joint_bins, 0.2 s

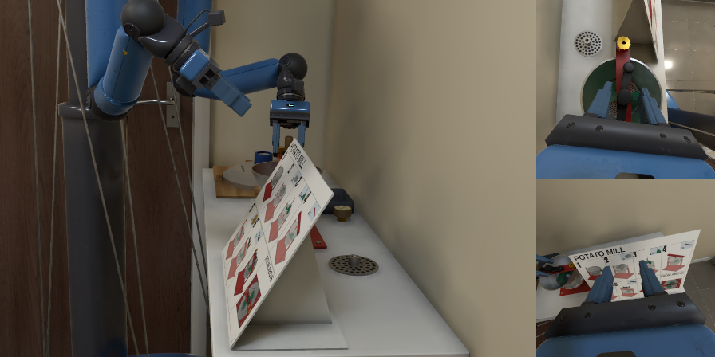R joints 44 -9 139 47 -102 133, 411 -314 364, 70 33 -64, 42 -91 0, 47. L joints -11 -12 119 30 -89 122, 388 44 205, 17 -54 -82, -96 -29 0, 47. Torso joints 830. Base. Camera 851 -1396 537, -32 91 -26, 94 34 4

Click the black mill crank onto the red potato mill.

128 128 128 128 128 128 127 129 130 142 128 114 135 127 128 128 128 128
